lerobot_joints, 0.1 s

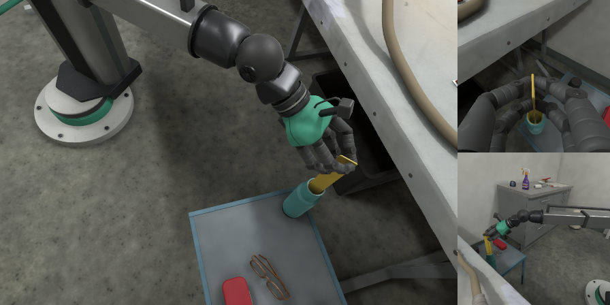R joints -88 217 217 0 -35 91, 82 1115 763, 3 82 -57, 100 -3 0, 0, tips 18 -6 145, 18 5 146, -18 6 146, -18 -6 146. Torso joints 574. Camera 368 1009 1200, -40 -17 -90, -50 86 6
{"j1.pos": -88.4, "j2.pos": 216.8, "j3.pos": 216.8, "j4.pos": -0.3, "j5.pos": -34.8, "j6.pos": 90.6, "grip.pos": 0, "thumb_x.pos": 18.4, "thumb_y.pos": -6.4, "thumb_z.pos": 145.5, "index_x.pos": 18.4, "index_y.pos": 5.4, "index_z.pos": 145.8, "middle_x.pos": -18.4, "middle_y.pos": 6.1, "middle_z.pos": 146.0, "ring_x.pos": -18.4, "ring_y.pos": -5.8, "ring_z.pos": 145.9, "t1.pos": 573.9}

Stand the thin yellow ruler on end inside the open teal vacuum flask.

{"j1.pos": -88.4, "j2.pos": 215.9, "j3.pos": 215.9, "j4.pos": -0.2, "j5.pos": -33.9, "j6.pos": 90.6, "grip.pos": 0, "thumb_x.pos": 18.4, "thumb_y.pos": 23.7, "thumb_z.pos": 125.4, "index_x.pos": 18.4, "index_y.pos": -38.5, "index_z.pos": 106.9, "middle_x.pos": -18.4, "middle_y.pos": -38.2, "middle_z.pos": 109.4, "ring_x.pos": -18.4, "ring_y.pos": 37.7, "ring_z.pos": 110.4, "t1.pos": 546.1}
